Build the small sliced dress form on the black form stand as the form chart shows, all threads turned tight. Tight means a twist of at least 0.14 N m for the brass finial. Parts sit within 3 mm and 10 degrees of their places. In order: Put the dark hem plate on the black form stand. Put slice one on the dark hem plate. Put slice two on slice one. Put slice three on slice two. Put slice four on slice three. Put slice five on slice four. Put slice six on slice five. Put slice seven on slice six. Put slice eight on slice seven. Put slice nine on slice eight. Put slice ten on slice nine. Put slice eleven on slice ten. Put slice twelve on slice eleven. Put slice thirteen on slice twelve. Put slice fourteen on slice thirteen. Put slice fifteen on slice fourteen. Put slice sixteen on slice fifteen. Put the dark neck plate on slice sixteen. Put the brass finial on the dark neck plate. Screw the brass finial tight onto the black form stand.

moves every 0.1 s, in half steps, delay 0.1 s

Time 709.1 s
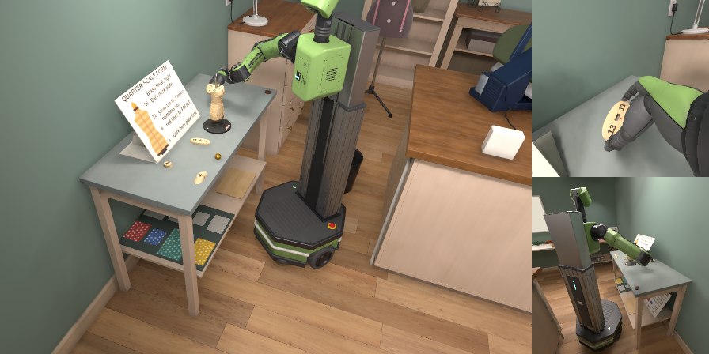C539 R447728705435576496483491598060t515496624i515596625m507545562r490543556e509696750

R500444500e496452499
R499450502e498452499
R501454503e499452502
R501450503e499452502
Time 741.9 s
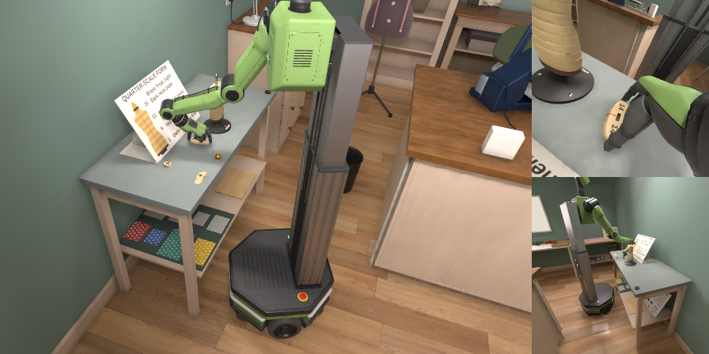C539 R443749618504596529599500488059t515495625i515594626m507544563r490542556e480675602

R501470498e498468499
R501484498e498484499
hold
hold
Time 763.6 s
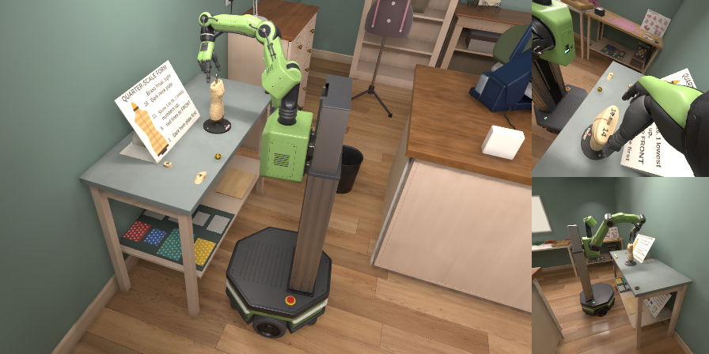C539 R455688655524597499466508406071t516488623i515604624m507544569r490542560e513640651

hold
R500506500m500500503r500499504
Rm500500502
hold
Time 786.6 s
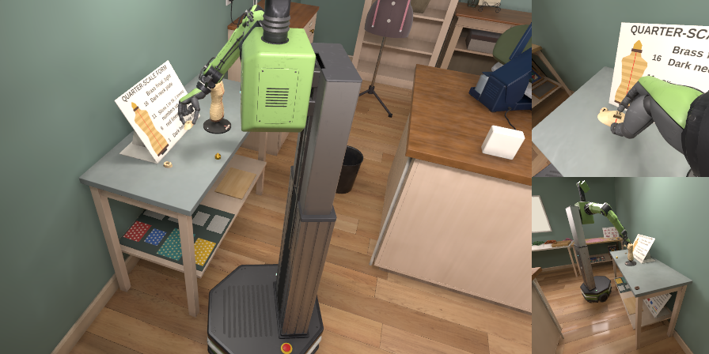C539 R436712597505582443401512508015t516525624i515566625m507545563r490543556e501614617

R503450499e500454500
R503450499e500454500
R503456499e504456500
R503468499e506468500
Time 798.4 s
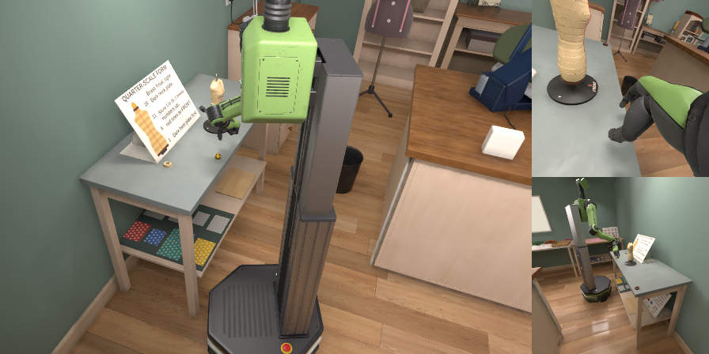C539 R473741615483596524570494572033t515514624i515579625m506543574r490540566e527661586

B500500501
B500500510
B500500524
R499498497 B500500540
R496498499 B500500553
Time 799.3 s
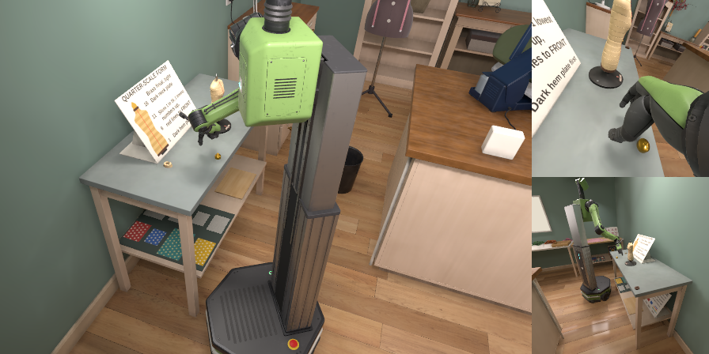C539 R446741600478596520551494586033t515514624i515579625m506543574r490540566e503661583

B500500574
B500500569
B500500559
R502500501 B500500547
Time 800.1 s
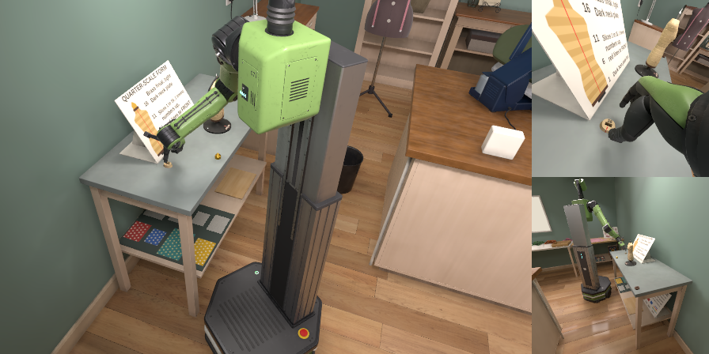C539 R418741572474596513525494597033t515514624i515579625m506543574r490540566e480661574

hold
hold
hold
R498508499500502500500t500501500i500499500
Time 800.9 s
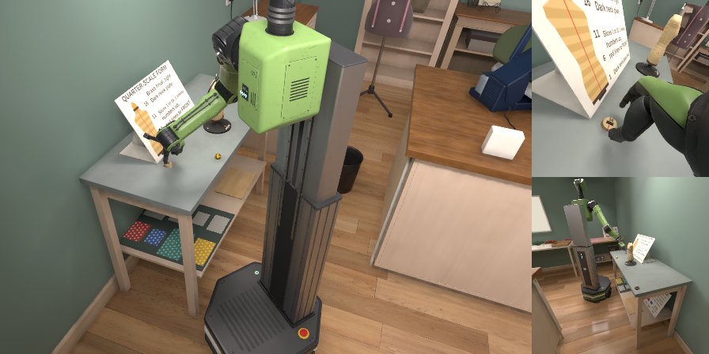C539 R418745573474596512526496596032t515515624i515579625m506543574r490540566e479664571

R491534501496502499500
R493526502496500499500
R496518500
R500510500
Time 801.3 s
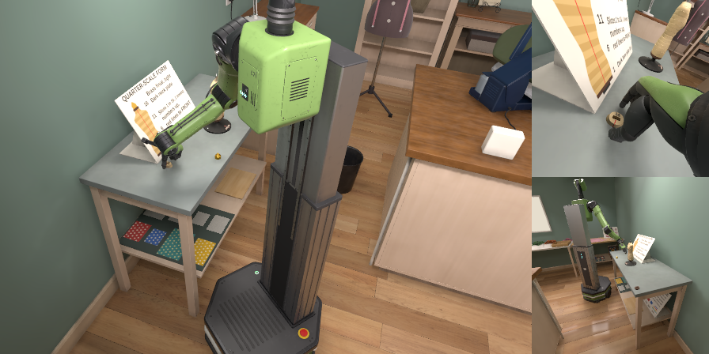C539 R416751573475596509528498596031t515515624i515579625m506543574r490540566e478666567

hold
R498500499500500500500
hold
Rt500504500i500496500
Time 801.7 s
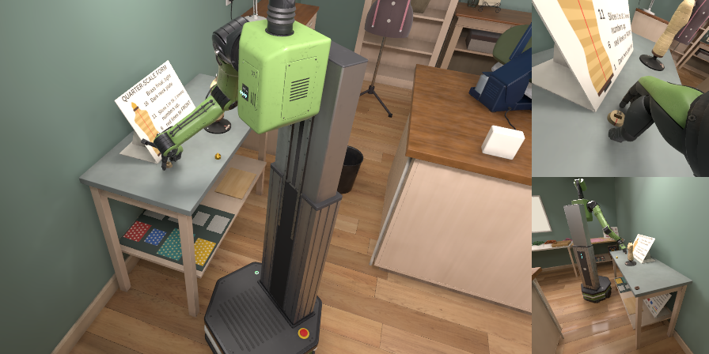C539 R416752573476597509528498596031t515515624i515579625m506543574r490540566e477667567

Rt500505500i500495500
hold
Rt500504500i500495500
Rt500504500
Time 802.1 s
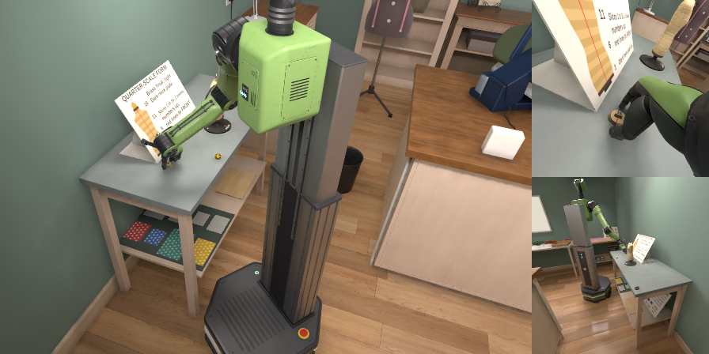C539 R416752573476597509528498596024t516519624i515574625m506543574r490540566e477667567

Ri500496500
Rt499504500i499496500
Rt499504500i499496500
Rt500504500i500495500
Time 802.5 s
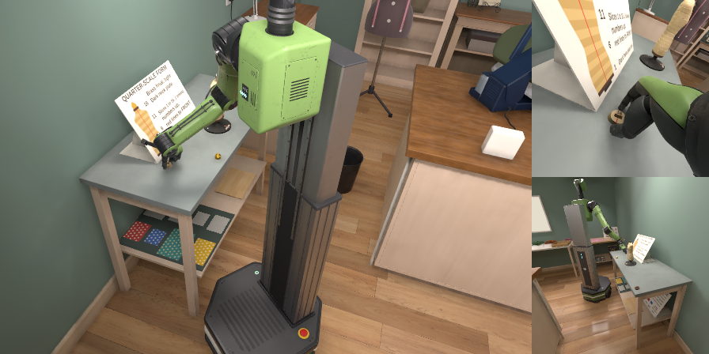C539 R416752573476597509528498596018t515523624i515570625m506543574r490540566e477667567

Rt499504500i500495500
Rt500504500i501495500
Rt499505500i500495500
R502500501t500503499i500497499
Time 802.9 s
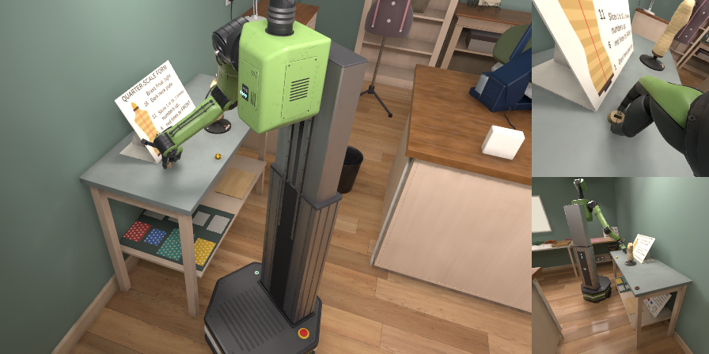C539 R416752573476597509528498596014t515526625i515566626m506543574r490540566e477667567

Rt500507498i500493498m500500498r500500498
Rt501511497i502489497m501500497r500500497
Rt500510498i501491498r500500497
R500496500t500506499i501495499m500500497r500500497
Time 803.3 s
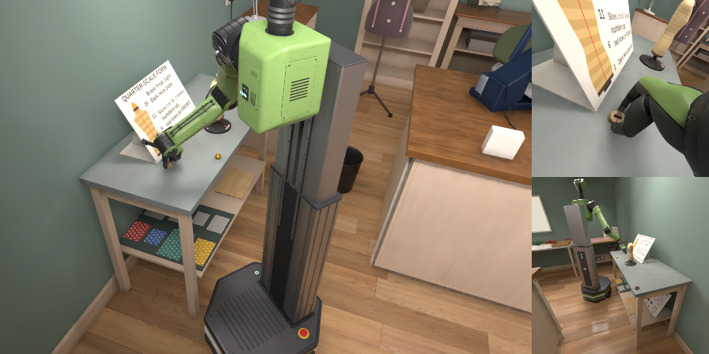C539 R416752573476597509528498596012t515527624i515564625m507543572r490540563e478666567

R500476500504500501500t500504499i500496499m500500497r500500497
R497452501507498503500m500500497r500500497
R492428510513492499500m500500497r500501498
R485414522519486495500
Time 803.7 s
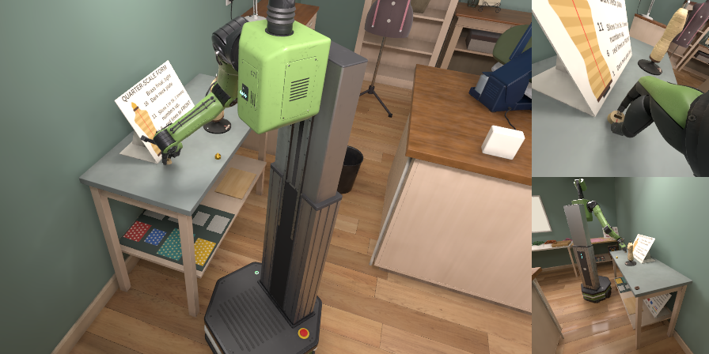C539 R415743574475596513526493596013t515526624i515565625m507544568r490541560e478663571

R478410530523482492500t501506499i501495499
R474412533526480489500t501507498i501494498m500501498r500501499
R472412532527480487500t501509498i501492498m500501498r500501498
R475412531527480487500t501509498i501491498m500500497
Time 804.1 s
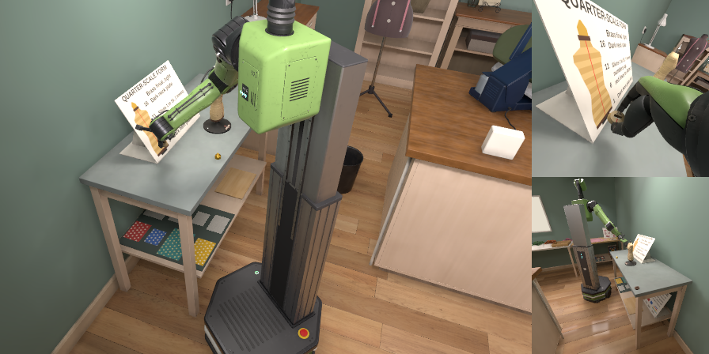C539 R410725581479594527511475596013t515527624i515565625m507545566r490542558e472654580

R475412527526482489500t500508498i501492498m500500498r500501498
R475414525528482489500t500509498i501491497m500501498
R474414522528482489500t500508499i501492498m500501499
R476416518528482489500t501504499i501496499
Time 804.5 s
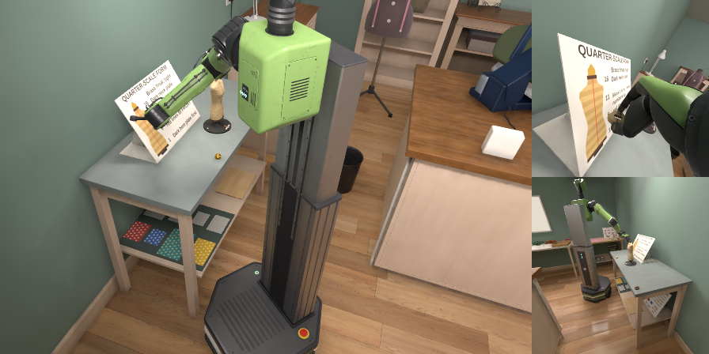C539 R405707586482589542496457590013t515527624i515564625m507545563r490543557e465643586

R480430512523486492500m500499502r500499501
R486450508517490494500r500499502
R494472504t500505499m500499503
hold
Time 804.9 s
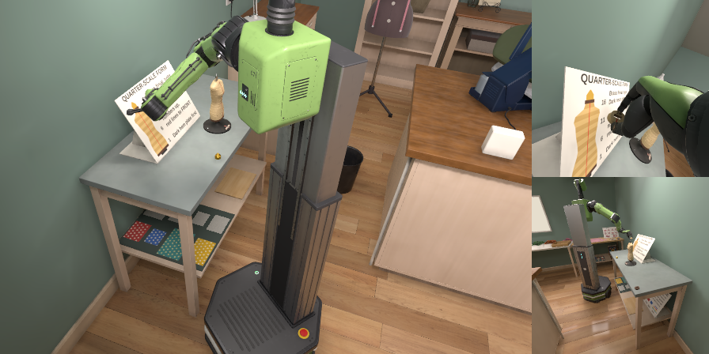C539 R402696588482584551487446583013t516526624i515565625m507544565r490542558e460635589

hold
hold
R500496500
R500490500e500492500
R500486500e500486500
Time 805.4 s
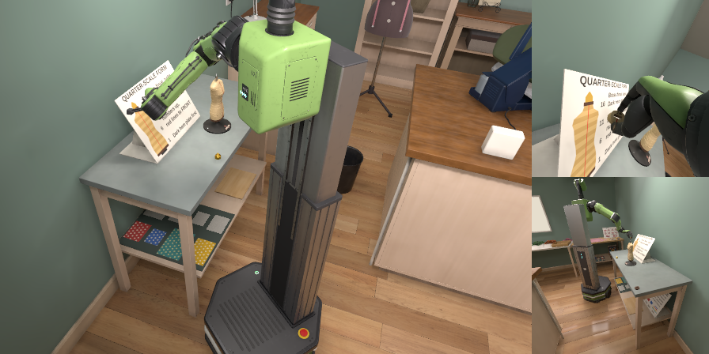C539 R402695588482584552487446583013t515526624i515565625m507544566r490542558e460635589

R500488500500500500500
hold
hold
hold
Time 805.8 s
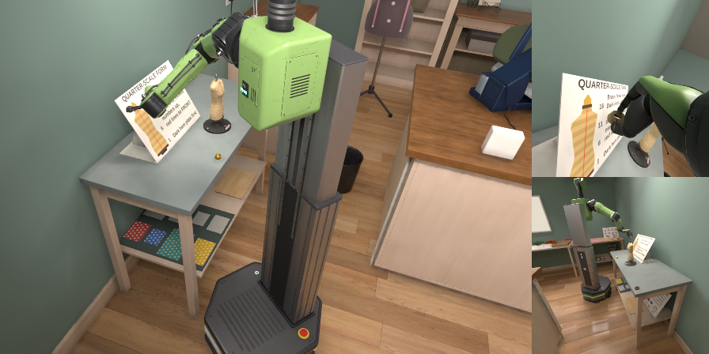C539 R402694588482584551487446583013t515526624i515565625m507544566r490542558e460633589

hold
B500500505
B500500516
B500500530
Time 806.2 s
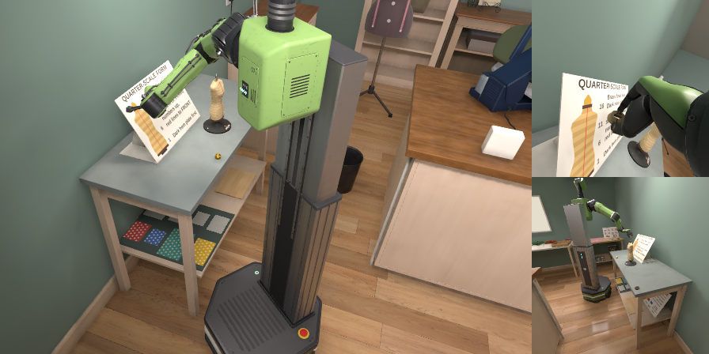C539 R401694588482584551486446583013t515526624i515565625m507544566r490542558e458633588

R499500497 B500500543
B500500553
R499498497 B500500563
R499498497 B500500571
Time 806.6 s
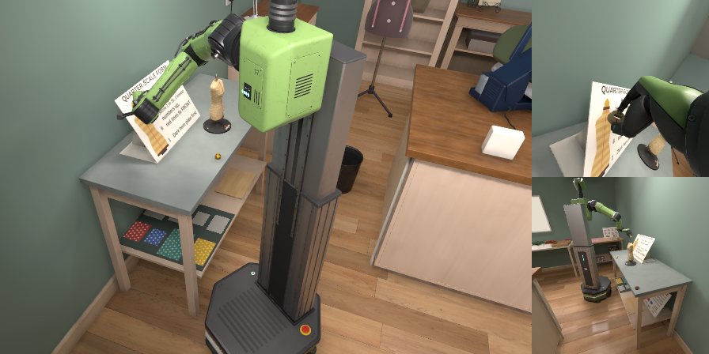C539 R390694571475584548476446581013t515526624i515565625m507544566r490542558e445633577

B500500577
B500500580
R501500498 B500500579
B500500578
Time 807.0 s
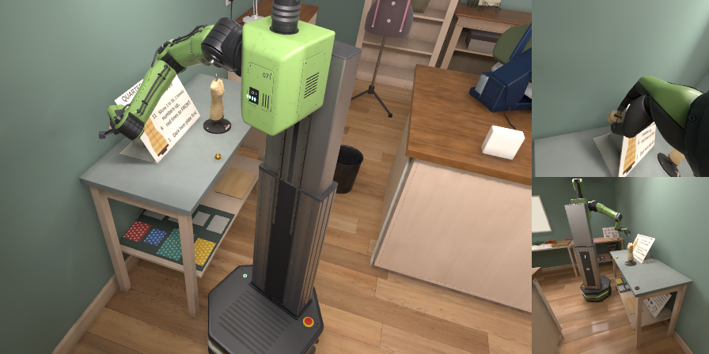C539 R376694539465584542459446573013t515526624i515565625m507544566r490542558e428633557

B500500575
B500500568
B500500560
B500500549
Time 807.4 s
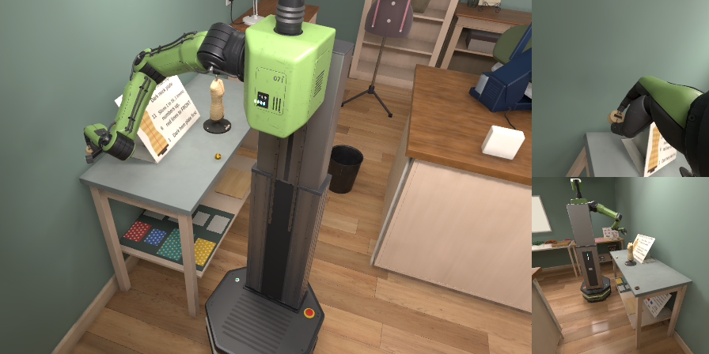C539 R369694507458584534444446563013t515526624i515565625m507544566r490542558e417633536

R501500503 B500500537
B500500524
B500500511
R501502503 B497500502
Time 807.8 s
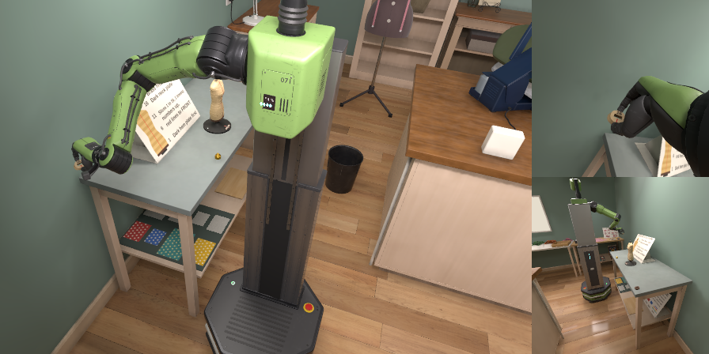C539 R369694491454584530438446557013t515526624i515565625m507544566r490542558e414633527

B491500499
R501500503 B484500499
B477500499
B470500500
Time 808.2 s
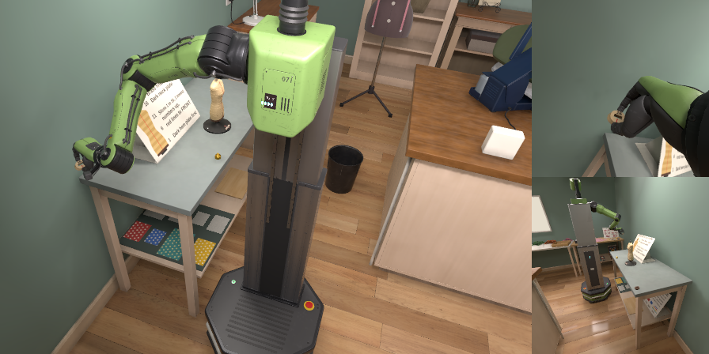C539 R370694496454584530438446557013t515526624i515565625m507544566r490542558e416633533

B464500500
B458500500
B452500500
B446500500
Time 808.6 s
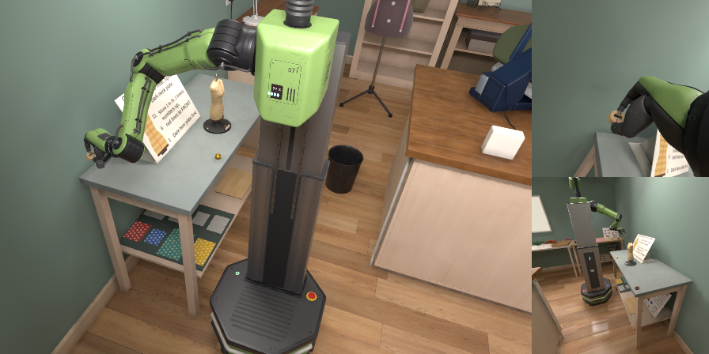C539 R375694511454584530438446557013t515526624i515565625m507544566r490542558e421633549

B441500500
B437500500
Rt501504500r500500501 B434500500
B430500500
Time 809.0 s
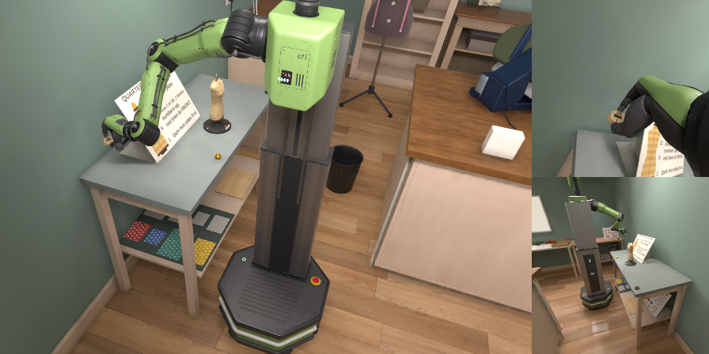C539 R382694534454584530438446558013t515526624i515565625m507544566r490542559e429633573

B427500500
B425500500
B424500500
B423500500
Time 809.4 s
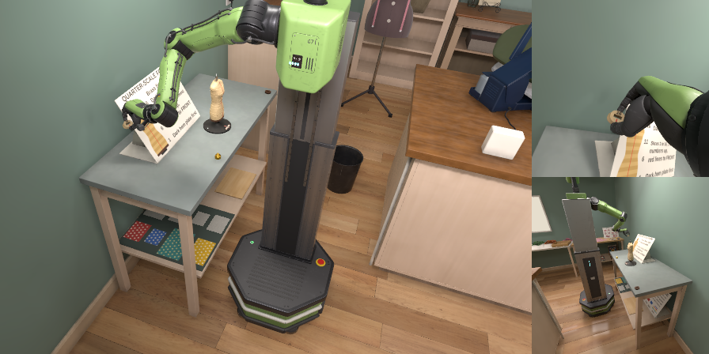C539 R392694563454584530438446558013t516526625i515565625m507544566r490542559e438633603

B423500500
B424500500
B425500500
B427500500
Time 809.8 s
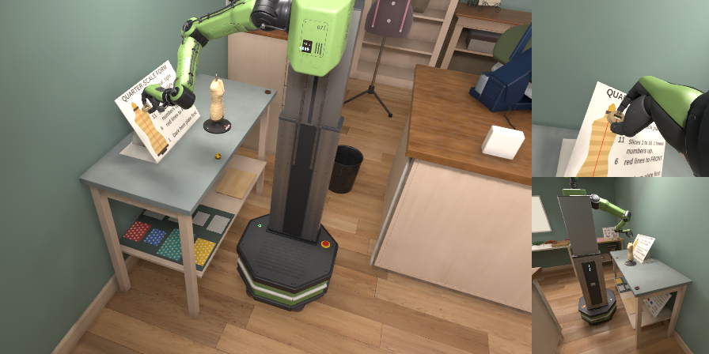C539 R401694593454584530438446558013t516526625i515565625m507544566r490542559e448633633

B430500500
B433500500
B437500500
B441500500
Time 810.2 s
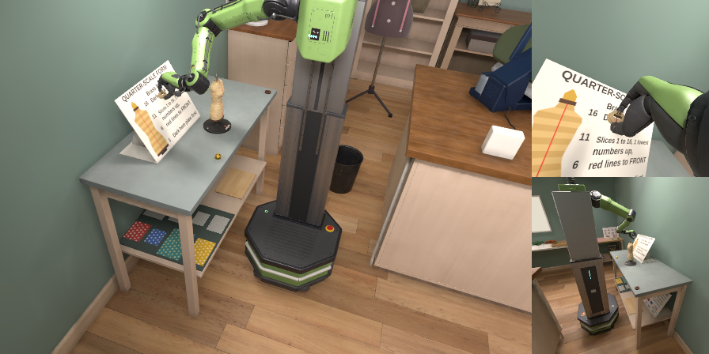C539 R410694621454584530438446558013t516526625i515565625m507544566r490542559e456633660

B446500500
B451500500
B457500500
B463500500
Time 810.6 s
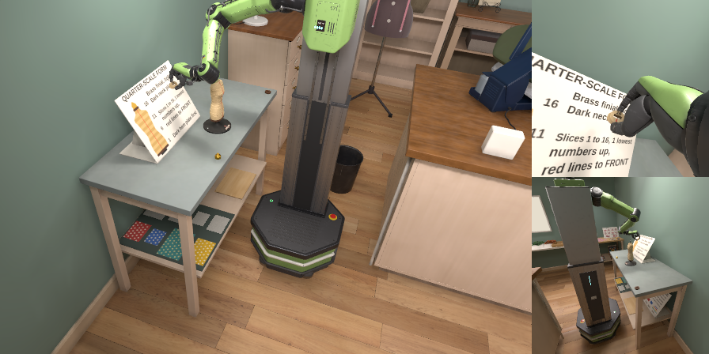C539 R417694642454584529438446558013t516526625i515565625m507544566r490542559e463633679

B470500500
B477500500
B483500500
B490500500
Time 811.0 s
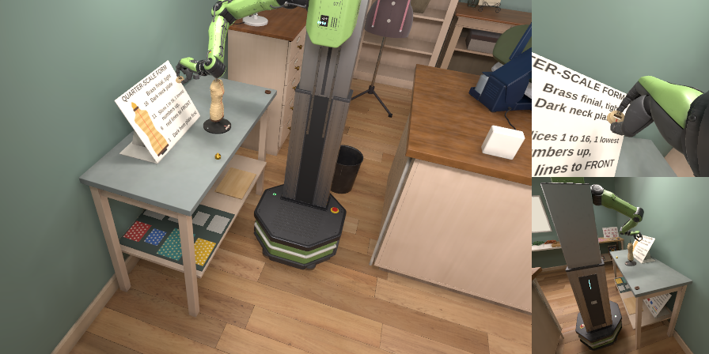C539 R420694653454584529438446558013t516526625i515565625m507544566r490542559e466633689

hold
hold
hold
hold
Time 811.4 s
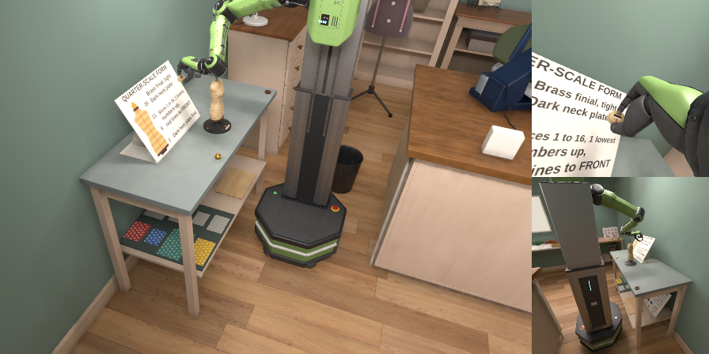C539 R421694654454584530438446558013t516526625i515565625m507544566r490542559e466633690

hold
hold
hold
hold
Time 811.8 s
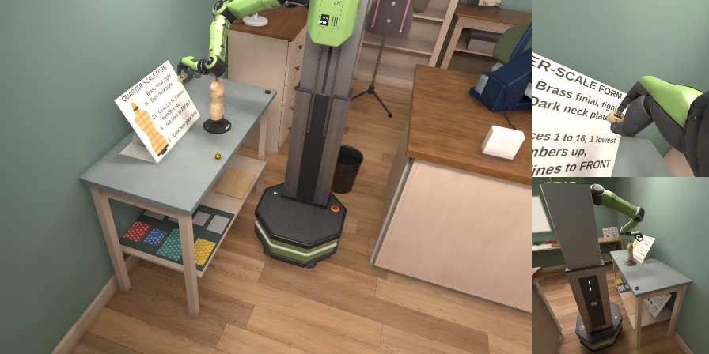C539 R421694654454584530438446558013t516526625i515565625m507544566r490542559e466633690

hold
B500500494
B500500481
B500500464
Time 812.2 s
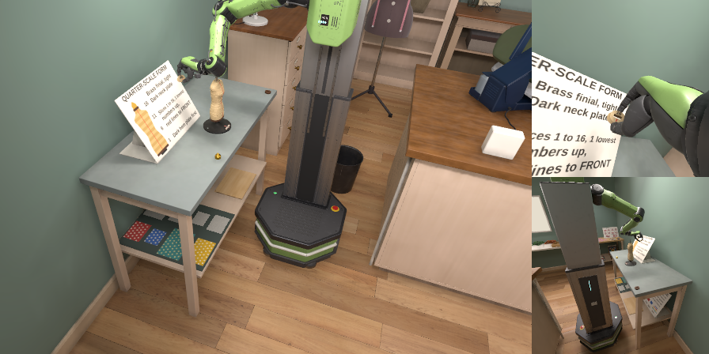C539 R421694656455584530439446558013t516526625i515565625m507544566r490542559e467633692

R501500503 B500500449
R500500504 B500500437
B500500429
R501500503 B500500426
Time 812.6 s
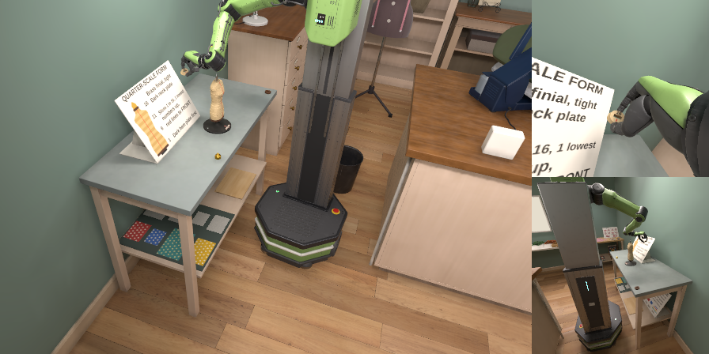C539 R423694680460584537449446567013t516526625i515565625m507544566r490542559e475633710

B500500427
B500500432
B500500440
B500500452
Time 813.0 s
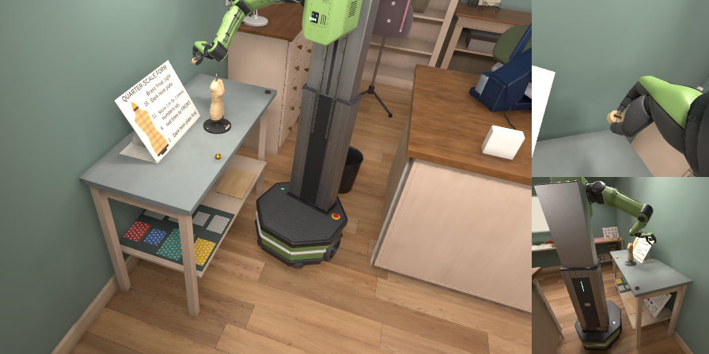C539 R431694711468584544463446576013t516526625i515565625m507544566r490542559e488633730

R499498497 B500500466
B500500483
R500498496t500505499i500496499
R500498496
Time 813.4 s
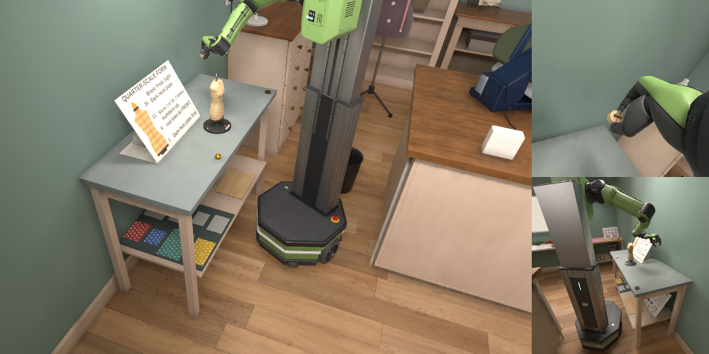C539 R437694723472584547470446579013t516526625i515565625m507544566r490542559e493633735

hold
R500500500
hold
hold
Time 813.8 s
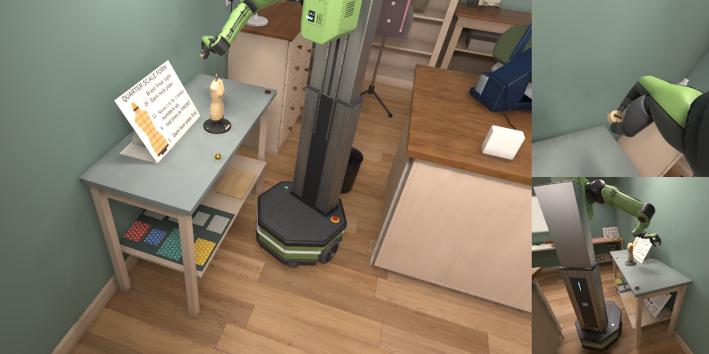C539 R436694722472584547470446579013t516526625i515565625m507544566r490542559e493633735

hold
R497496475496494499500
R494490450491490496500
R491484424485484494500
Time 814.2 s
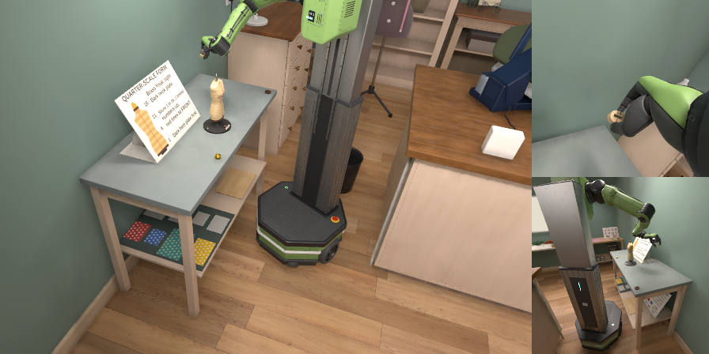C539 R436693719471585544467448579013t516526625i515565625m507544566r490542559e492634734

R491480408483480493500
R495476403481476493500
R499472403481474493500
R503470405481472493500i501495499
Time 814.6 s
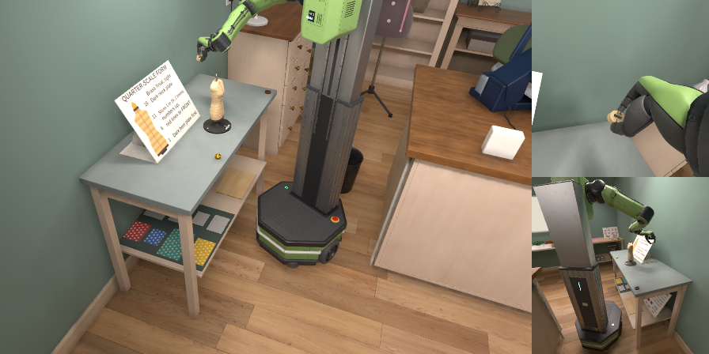C539 R434689700470591529453460579013t516526625i515565625m507544566r490542559e491637731

R507470404483470493500i501496499
R515468405483468493500i501495499
R520468409484468492500t499506499
R527472414487468490500
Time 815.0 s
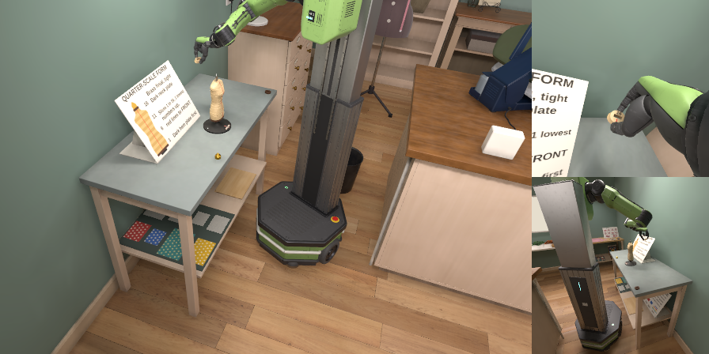C539 R437682680471595512435471571013t516526625i515565625m507544566r490542559e490643727

R532476418487468490500
R539482423487466490500t500504499i500495499
R545488428489466489500
R557500436493468484500
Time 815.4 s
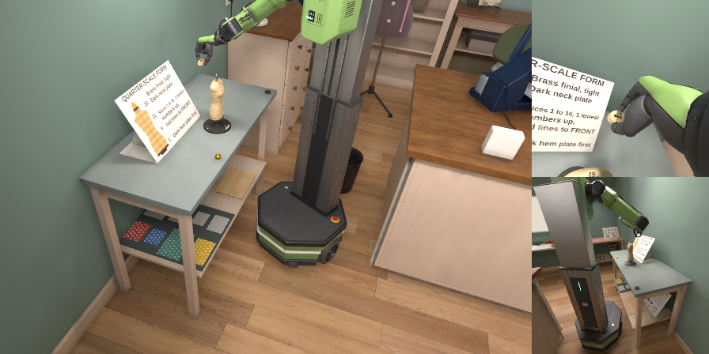C539 R444678663477597497419482555013t515527625i515565625m507544566r490542559e493651721

R563512447495472481500
R555520468498482482500
R541522488501492486500
R524516499
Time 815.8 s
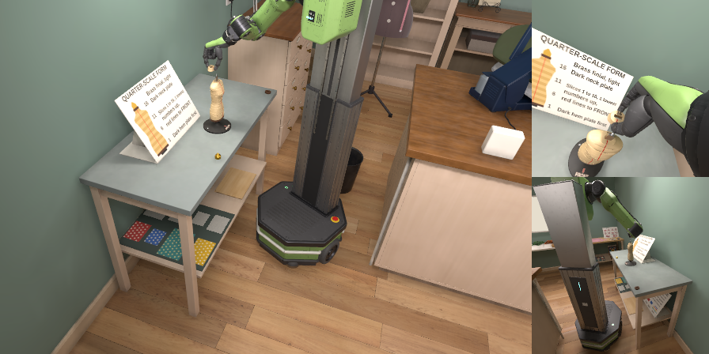C539 R456680654489599492409494541013t515526625i515565625m507544566r490542559e501659716

Rt502505499i501496499
hold
hold
R500502500500498500500
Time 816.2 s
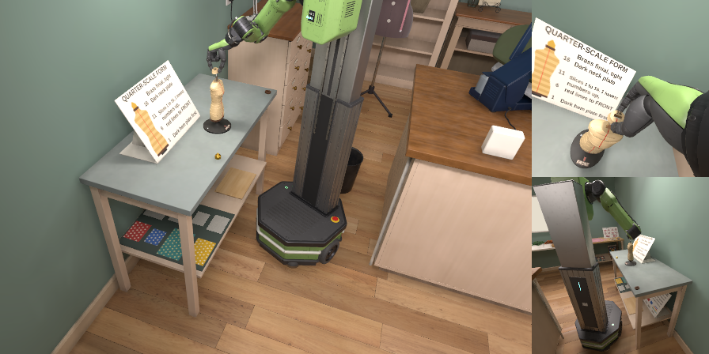C539 R458682655492599492409496541013t516527624i515565625m507544566r490542559e502660716

R502506501502494501500
R502510501499492502500
R502510501497494503500
R502508501494496504500
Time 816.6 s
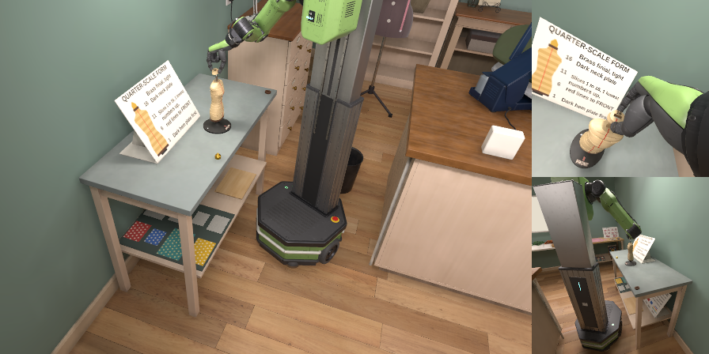C539 R458683655491599491407495537013t516527624i515565625m507544566r490542559e503658719

R502508501492498503500t499504499
R501508503492498503500
R499508502492498503500
R499508502492498503500
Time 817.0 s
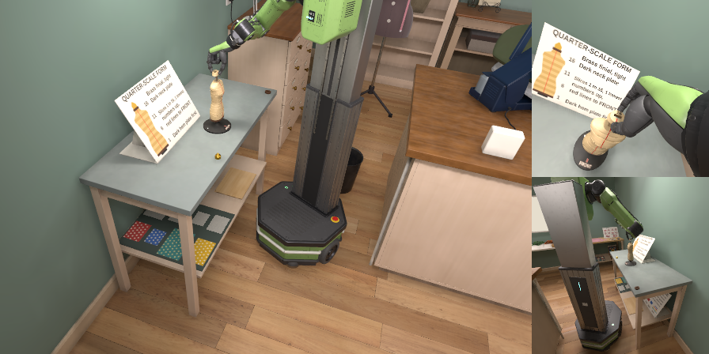C539 R458685655489598486407495536013t515526624i515565625m507544566r490542559e503654724

R500508504490498503500
R500506504490498503500
R501506503490498503500t500506499i500496499
R500508500493498502500t501506499i500497499
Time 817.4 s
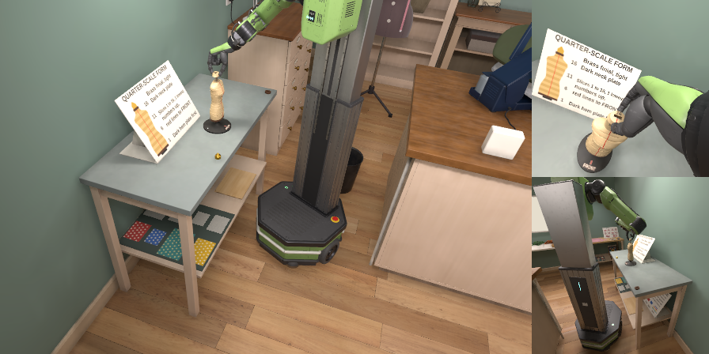C539 R458686655487597480406494535014t515526624i515565625m507544566r490542559e502648730

R500510500
R500510500498500499500
R500512500499500497500
R500512500
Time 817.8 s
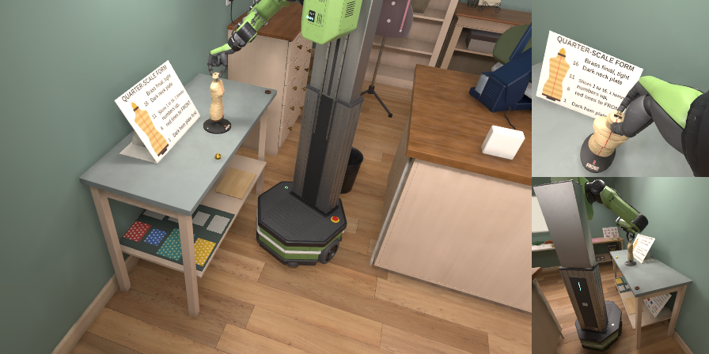C539 R458688655487596477406496534013t516526624i515565625m507544566r490542559e502647731

R498512499
R498512499
R498512499499500497500
R498512499t501506498i501495499
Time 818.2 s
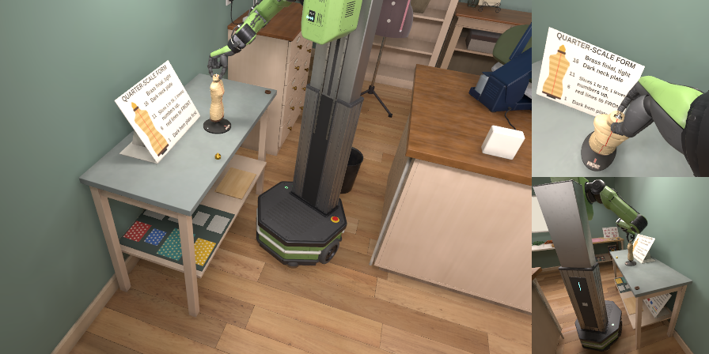C539 R458690655489597477406497534013t515526624i515565625m507544566r490542559e504648731

R498512499t500505499i500496500
R498510499t501506499
Rt501505499
R498502499500500500500
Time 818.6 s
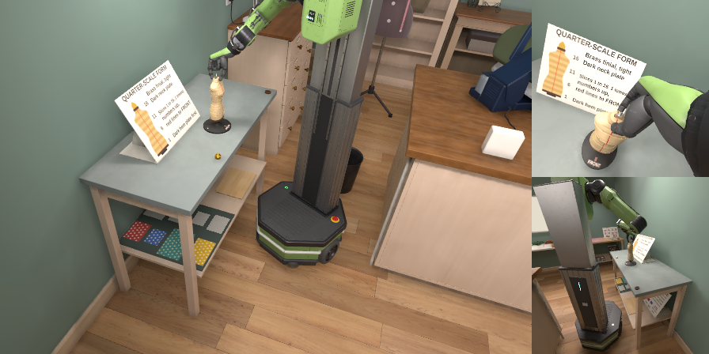C539 R458692655490597476406498534013t515526624i515565626m507544566r490542559e505649731

Rt501507499i501495499
Rt501508498i501494498m500500499r500500499
Rt501504499i501497499
Rt500500499i500501500m500500501r500500501
